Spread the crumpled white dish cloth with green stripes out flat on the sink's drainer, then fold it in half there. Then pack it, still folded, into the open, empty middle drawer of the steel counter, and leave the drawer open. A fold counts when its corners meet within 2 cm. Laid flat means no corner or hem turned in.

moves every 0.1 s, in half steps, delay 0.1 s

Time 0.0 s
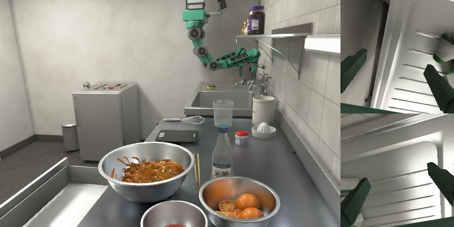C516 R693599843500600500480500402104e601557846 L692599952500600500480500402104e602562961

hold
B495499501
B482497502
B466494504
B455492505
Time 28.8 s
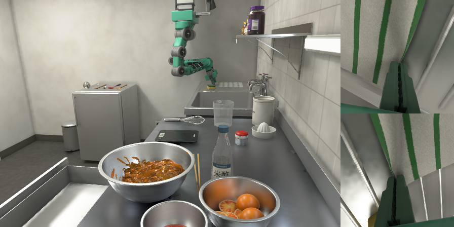C516 R613618892533594492592466481002e521567835 L625617946533594493408534519004e512553975

R490486503501500508500 L490488501503500506500
R490484503503500512516 L490482503503500512504
R488476503504500521500 L487476505505500523500
R484474502506500531487 L485474504506500531485
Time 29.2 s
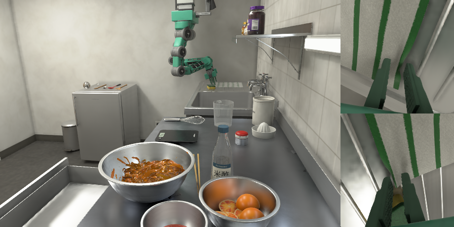C516 R612616892530595493593469481017e521567836 L623616946530595494407531520024e513553975

R490488501508500535500 L491488505508500535500
R494508497506500533477 L497508506506500533477
R501520494505500527500 L502520504505500529500
R502522496504500521500 L502524502504500521500
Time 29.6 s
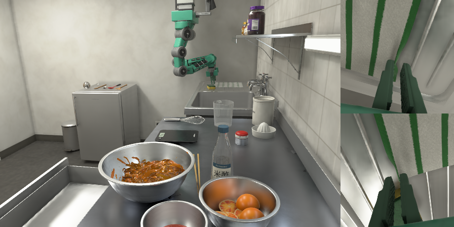C516 R609613892509600497598491480007e527567842 L621613947509600498403509521009e524558971

R502522496503500512500 L504522500503500512500
R504522497 L504522498
R506522497 L508520499
R510520499 L508522499
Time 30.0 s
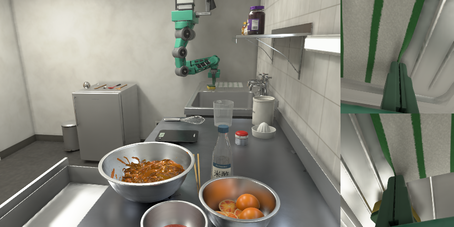C516 R610617891499600499598501480000e530568844 L622617948499600500402499521000e530561969

R510516499 L510516497
R508512497 L508510497
R504500498 L504500498
R500490498500500500510 L502490502500500500510
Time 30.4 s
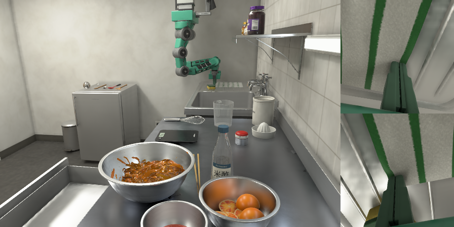C516 R612620891500600499598500480000e531568845 L624620947499600500402499521000e532561969

R500474500 L503474508
R504460502500500500524 L508460517500500500524
R508452503 L511452526
R510454503500500500534 L514452530500500500534
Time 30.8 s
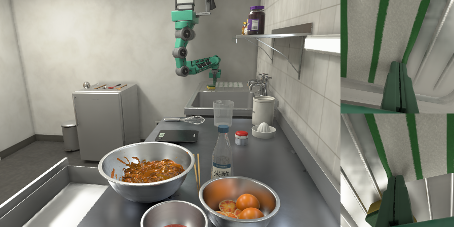C516 R612616891500600499598500480000e531568845 L624616949499600500402499521000e533561968

R510460503 L515458528
R508468503 L511468524
R504480500 L506482513
hold
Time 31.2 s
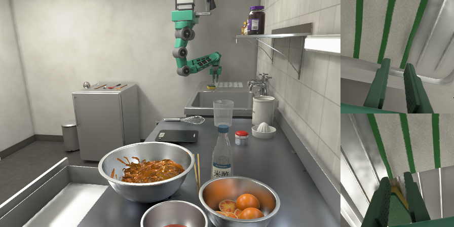C516 R614608892500600500598500480028e534567847 L627608954500600500402500521030e535561966

hold
R500500500 L500500500
hold
R510500499 L510500499
R527500495 L527500495
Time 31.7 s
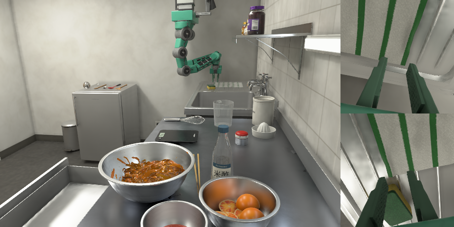C516 R614607892500600500598500480034e534567847 L627607955499600500402499521034e535561966

R556500489 L558500489
R587500482 L587500482
R607500479 L608500477
R618498476 L616500476
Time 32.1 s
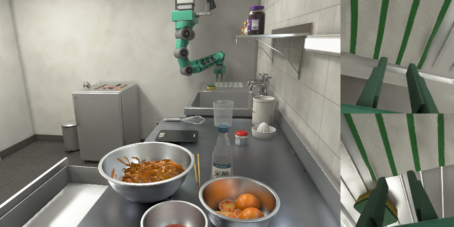C516 R626607889499600499598501480034e541567850 L639607952499600500402499521034e545563965

R618498476 L618500476
R616500476 L616500476
R616500476 L616500474
R616500476 L616500474
